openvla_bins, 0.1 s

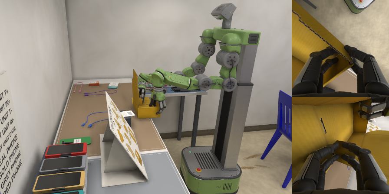R -46 30 1693, -9 75 -65, -1 -65 -76, 6, tips 18 -11 147, 18 11 147, -18 9 146, -18 -10 147. L 76 99 1508, -3 93 36, 79 24 -56, 3, tips 19 16 145, 18 -3 139, -18 -12 144, -18 13 145. Base. Camera 1464, 3 -93 -35

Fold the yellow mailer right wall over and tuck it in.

125 132 119 128 128 128 13 128 128 128 128 128 128 128 128 128 128 128 128 128 128 128 128 128 128 0 128 128 128 128 128 128 129 128 129 128 128 128 128 128 128
